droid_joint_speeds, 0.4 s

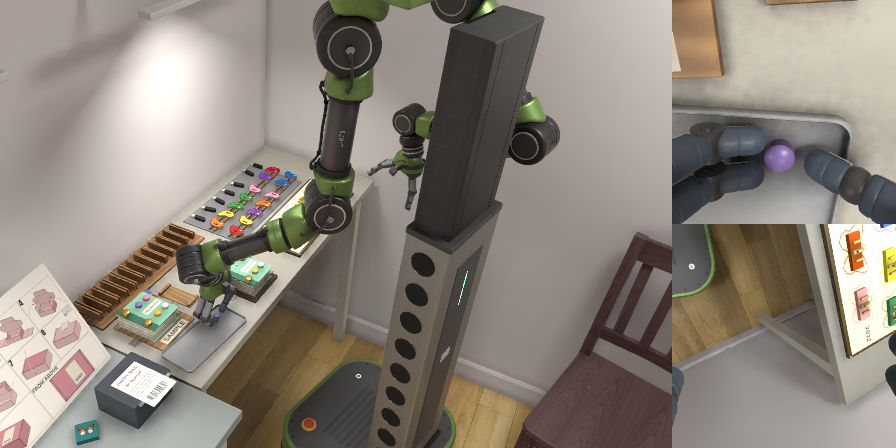R joints 0 -48 132 0 -100 0, 190 -221 189, 41 0 -91, 91 0 41, 126, tips 0 -75 146, 12 74 147, -12 74 147. L joints 44 -5 71 31 -94 46, 308 363 6, 0 0 -100, 10 -99 0, 21, tips 0 20 129, 12 -18 131, -12 -18 131. Torso joints 834. Base. Camera -586 1140 1179, 47 -66 -59, -78 -62 8

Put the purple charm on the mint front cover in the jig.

[-0.01, 0.00, 0.00, 0.00, 0.00, 0.01, 0.00, 0.000, 0.000, 0.000, 0.000, 0.000, 0.000, 0.000, 0.000, 0.000, 0.00, 0.00, -0.01, 0.00, 0.00, -0.01, 0.90, 0.000, -0.009, 0.002, 0.000, 0.013, 0.000, 0.000, 0.012, 0.000, 0.000, 0.000, 0.000, 0.000]
